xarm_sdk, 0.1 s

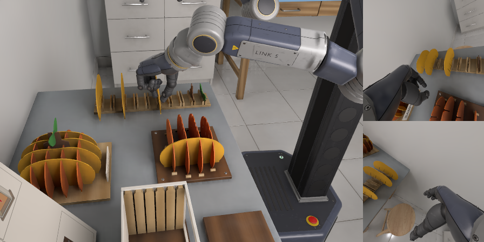R 501 -137 251, 0 0 -100, 100 0 0, 96, tips 15 -12 123, 21 106 124, 4 106 125, -13 107 122, -28 104 102. L 518 252 135, 5 -8 -100, -76 64 -9, 1, tips 15 -35 124, 16 -59 125, 6 -43 74, -9 -40 66, -21 -39 59. Base. Camera 530 898 539, -8 -80 -60, -100 8 3
right.set_servo_cartesian([500.8, -137.5, 251.4, -179.9, 0.1, 90.0])
right.set_gripper_position(850)
right.move_thumb(14.9, -12.1, 123.1)
right.move_index(21.1, 105.6, 124.2)
right.move_middle(4.0, 106.3, 125.3)
right.move_ring(-12.5, 106.7, 121.6)
right.move_little(-28.1, 104.4, 102.2)
left.set_servo_cartesian([518.5, 252.0, 134.7, -175.0, -1.5, -130.4])
left.set_gripper_position(13)
left.move_thumb(14.8, -34.6, 123.9)
left.move_index(15.7, -58.9, 125.3)
left.move_middle(6.3, -43.3, 74.4)
left.move_ring(-9.5, -40.0, 65.9)
left.move_little(-21.3, -39.2, 59.3)
base.move(0.0, 0.0, 0.0)

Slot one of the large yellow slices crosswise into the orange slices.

right.set_servo_cartesian([500.9, -137.2, 251.7, -179.9, 0.0, 90.0])
left.set_servo_cartesian([549.6, 204.2, 134.8, -175.0, -1.0, -114.9])
left.move_thumb(14.9, -35.1, 123.9)
left.move_index(15.6, -58.0, 125.2)
left.move_middle(6.2, -43.5, 73.7)
left.move_ring(-9.5, -40.0, 66.4)
left.move_little(-21.1, -39.2, 59.0)
base.move(-0.1, 0.0, 0.0)
